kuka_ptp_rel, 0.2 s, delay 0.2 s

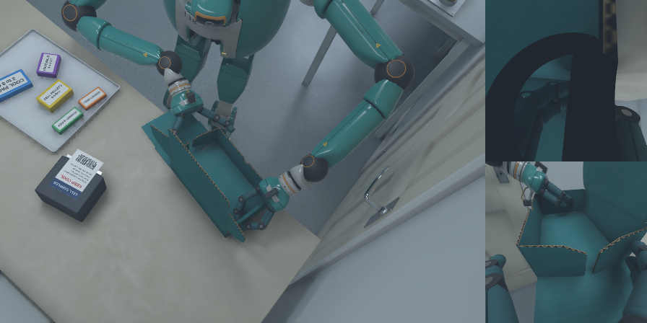R joints 51 29 -67 113 -5 -44 146, 443 124 892, 61 71 -34, 76 -65 2, 126, tips 0 -91 136, 12 90 136, -12 90 137. L joints 70 76 -84 88 -33 13 32, 604 290 887, 62 -53 -58, 61 79 -8, 6, tips 0 27 146, 12 3 140, -12 6 142. Torso joints 475. Base. Camera 992 248 1963, -45 0 -89, -34 93 17

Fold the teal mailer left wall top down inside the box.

L: PTP_REL {A1 -1.40, A2 -0.14, A3 1.49, A4 0.10, A5 0.25, A6 -0.28, A7 -1.07}
L: GRIP(0.0)
